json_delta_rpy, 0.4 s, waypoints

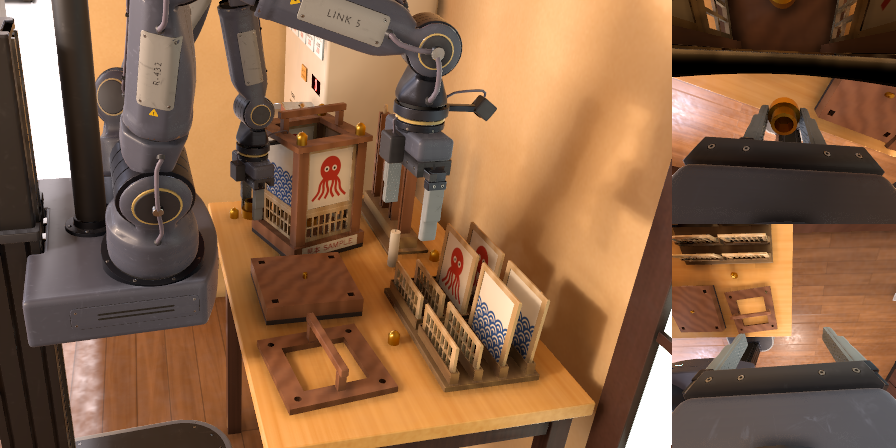R 381 -386 364, 0 0 -100, 0 -100 0, 110. L 295 176 114, -1 1 -100, 23 -97 -1, 43. Base. Camera -11 -1144 756, 32 84 -44, 94 -32 6

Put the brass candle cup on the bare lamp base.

{"right": {"position": {"x": -0.4, "y": -0.6, "z": -0.1}}, "left": {"position": {"x": 53.1, "y": -154.4, "z": -1.7}, "rotation": {"roll": -0.5, "pitch": -0.2, "yaw": -0.2}, "grip": 0.30}, "base": {"forward": 0.0, "left": -0.1, "turn_left": 0.0}}
